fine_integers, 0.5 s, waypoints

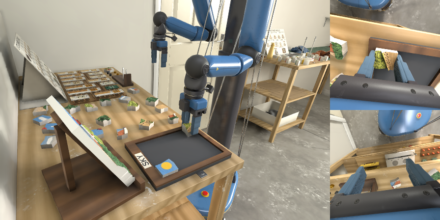R 218 -236 141, 0 0 -100, 0 100 0, 94. L 378 265 33, 0 0 -100, 2 100 0, 45. Base. Camera 813 751 416, -50 -75 -44, -85 53 5
21779,-23624,14150,54,31386,-35,9400,37755,26466,3307,-381,-31407,-49,4468,0,0,0

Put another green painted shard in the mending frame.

21763,-23654,14147,53,31385,-29,9400,37669,26369,3877,-385,-31392,-4,5968,15,11,1
